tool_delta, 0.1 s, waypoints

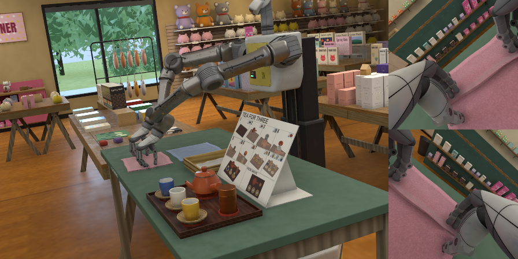R -357 574 2124, -3 100 -1, -92 -3 -39, 35, tips 12 9 134, 25 61 136, 6 60 136, -11 51 132. L -299 574 1953, -3 100 -1, 97 3 25, 38, tips 12 -10 134, 25 -66 136, 7 -63 137, -11 -52 131. Base. Camera 593, -2 21 98, 99 11 0

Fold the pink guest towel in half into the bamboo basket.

R499498504502500499492t500502500i500494499m500495500r500500500 L500502505500500500462t504463493i497517494m499509495r500496500 B500500500
